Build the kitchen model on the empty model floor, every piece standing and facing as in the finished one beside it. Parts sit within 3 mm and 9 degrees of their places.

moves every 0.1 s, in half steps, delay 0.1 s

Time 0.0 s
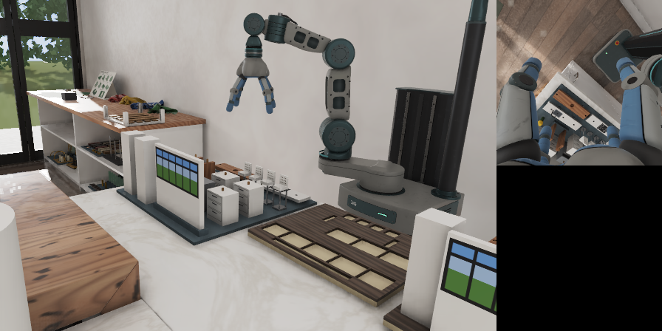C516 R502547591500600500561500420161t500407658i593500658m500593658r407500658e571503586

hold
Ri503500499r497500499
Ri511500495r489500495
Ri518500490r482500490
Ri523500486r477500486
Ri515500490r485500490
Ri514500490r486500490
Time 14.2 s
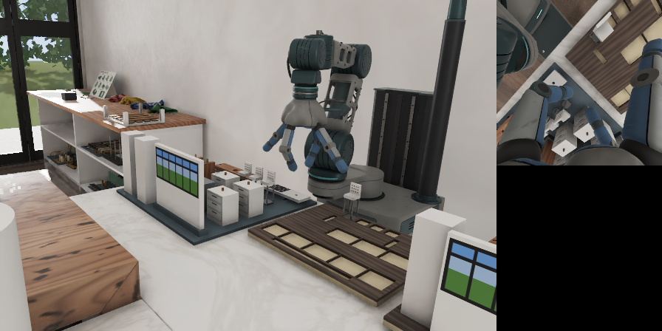C516 R532568487501600500425501434038t500472657i624500638m500528657r376500638e572507547

R417506566
R423506561
R436506553
R453510535
R471516521
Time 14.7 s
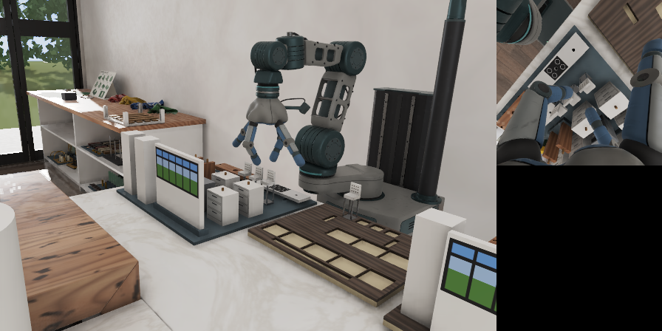C516 R509570506501600500424500435038t500472657i624500638m500528657r376500638e567505549

R486514510
R495506504
hold
hold
R501514498500502500500
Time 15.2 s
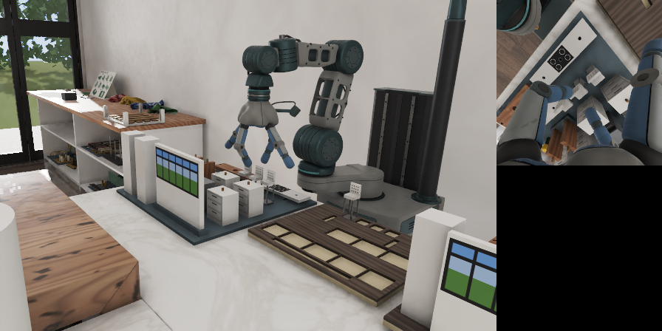C516 R505573509500600500424500435038t500472657i624500638m500528657r376500638e565505549

R500528500
R500540500
R500544500
R500538500
R500526500
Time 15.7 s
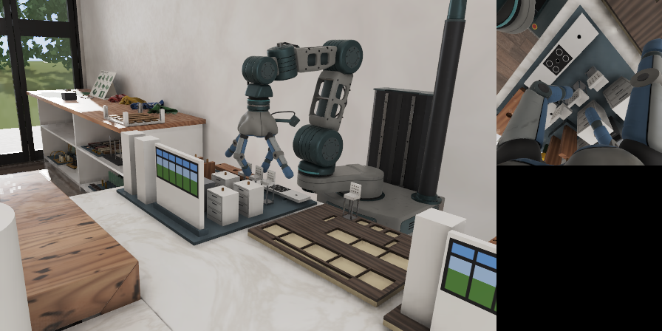C516 R505579509500600500423500436038t500472657i624500638m500528657r376500638e564505548

R502514501
hold
R500500500
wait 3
Rt500505500m500496500
hold
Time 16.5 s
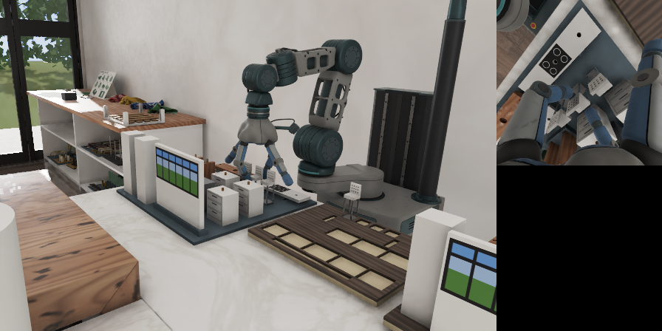C516 R505584509500600500423500436038t500472657i624500638m500528657r376500638e564504548

Rt500505500m500496500
Rt500505500m500496500
Rt500505500m500496500
Rt500505500m500496500
Rt500502499m500497499
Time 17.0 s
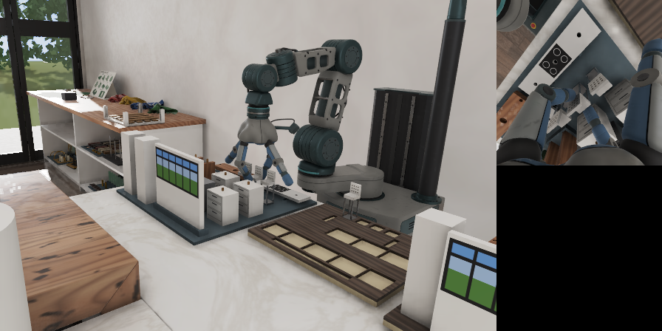C516 R505584509500600500423500436026t500479658i624500638m500524657r376500638e564504548

Rt500505497i498500502m500491496r502500502
Rt500509495i494500505m500485492r506500505
Rt500509495i493500506m500485492r507500506
R500492500t500510496i493500506m500484493r507500506
R500476500i493500505m500485493r507500505
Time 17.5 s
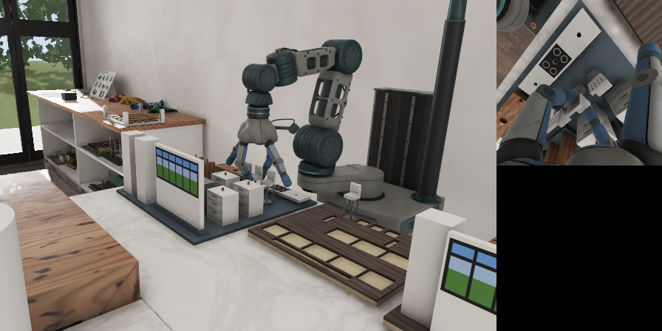C516 R505584509500600500423500436023t500480657i619500642m500522657r381500642e564504548

R500452500i493500505r507500505
R500428500i493500505r507500505
R504412498i493500505r507500505
R506406495i493500505r507500505
R516412487
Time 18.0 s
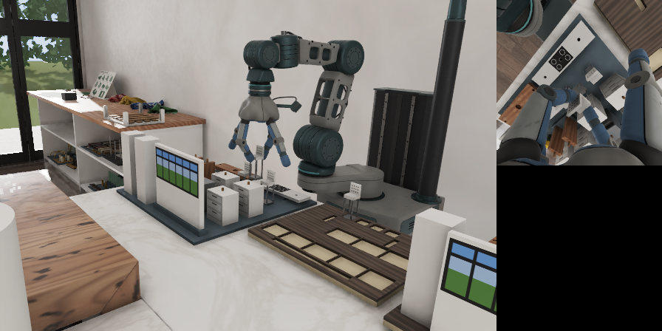C516 R505569509500600499423499436023t500481657i610500650m500522657r390500650e566505549

R536428474i499500501r501500501
R557446457i503500498r497500498
R573464441
R577478432
R578488428
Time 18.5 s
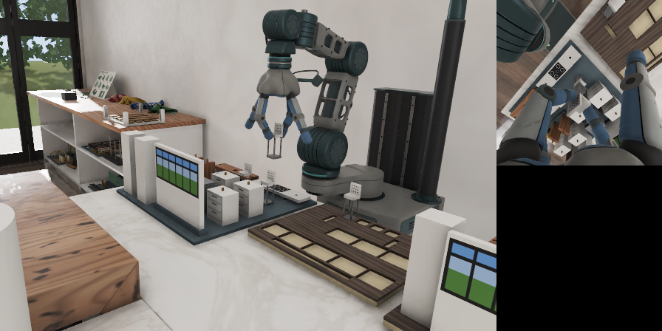C516 R518552498499600500423499436023t500481657i608500651m500522657r392500651e568506547

R581494427
R584498430
R586498433
R588498437
R592500442
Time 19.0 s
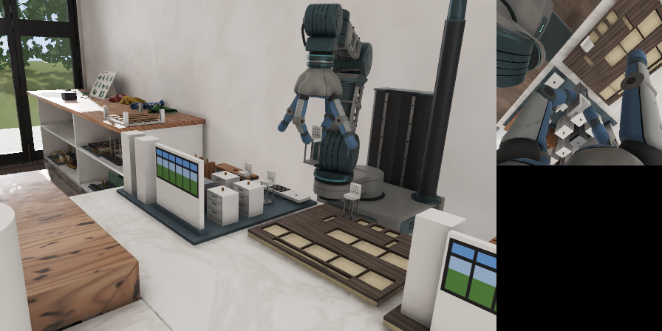C516 R540550480499600500423500436023t500481657i608500651m500522657r392500651e572506542

R595502449
R594508456
R589518465
R574534474
R546554483
